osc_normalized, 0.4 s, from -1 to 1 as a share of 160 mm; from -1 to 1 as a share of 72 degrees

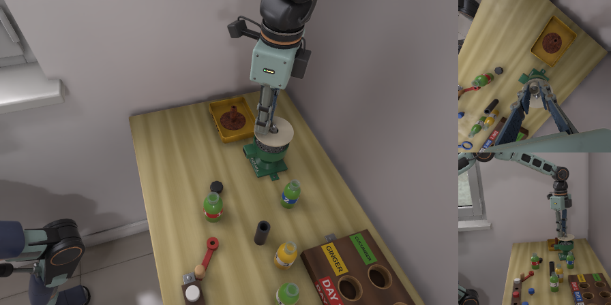R 675 -21 132, 0 -1 -100, 77 64 0, 23. Camera 393 -346 571, 32 52 -79, 88 -48 4

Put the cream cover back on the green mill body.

[0.001, -0.001, -0.134, 0.000, 0.000, 0.000, 1.00]
